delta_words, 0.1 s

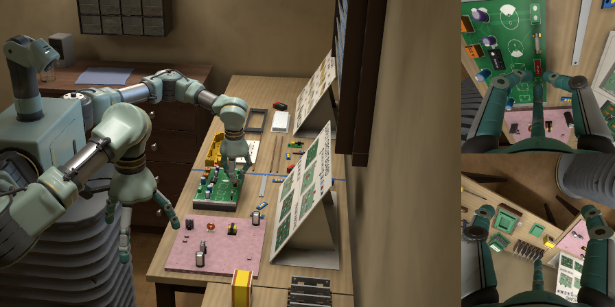R -193 666 954, 0 100 0, 14 0 99, 142, tips 0 -82 147, 71 41 147, -71 41 147. L 11 924 1639, 2 100 4, 95 -3 31, 20, tips 0 18 146, 16 -9 147, -15 -9 146. Base. Camera 984, 0 46 89, 100 0 0

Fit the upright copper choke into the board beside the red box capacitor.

R right 0 L left 17 up 5 near 54 cw 13 tipleft 1 open 2t500501500i501500500m499499500 B500500500
